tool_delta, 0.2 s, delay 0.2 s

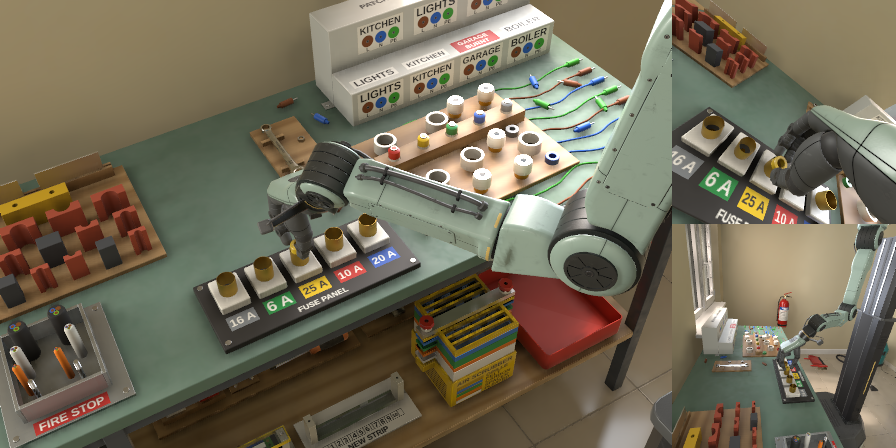R -118 901 848, 1 100 0, -44 0 90, 19, tips 20 36 149, 31 74 150, 8 74 150, -14 52 67. Base. Camera 975, -4 71 70, 100 6 0

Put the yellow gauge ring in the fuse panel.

R500500497500500500508t500496500i500505500m500506500r500500500
